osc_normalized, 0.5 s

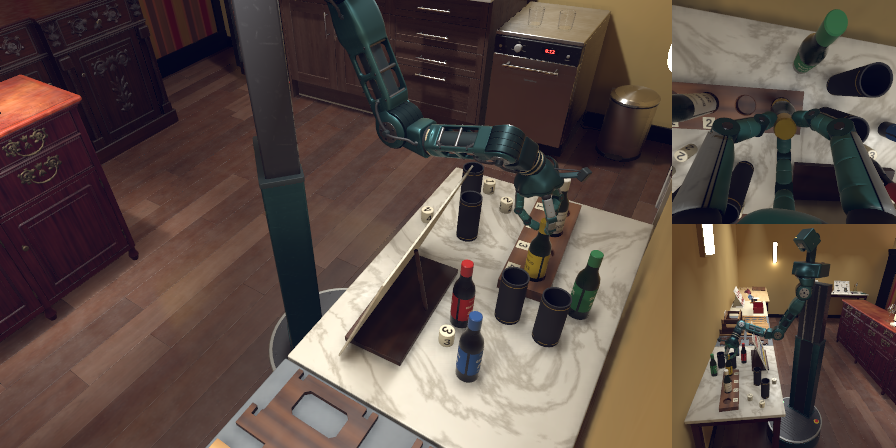R 436 -360 187, 22 -22 -95, -91 -39 -11, 20, tips 0 -18 152, 17 10 152, -15 9 151. Base. Camera -140 -1142 946, 10 76 -64, 98 -19 -7

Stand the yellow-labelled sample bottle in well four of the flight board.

[-0.001, -0.002, 0.031, 0.000, 0.000, 0.000, 0.65, 0.000, -0.102, 0.039, 0.112, 0.086, 0.059, -0.103, 0.058, 0.049, 0.000, 0.000, 0.000]
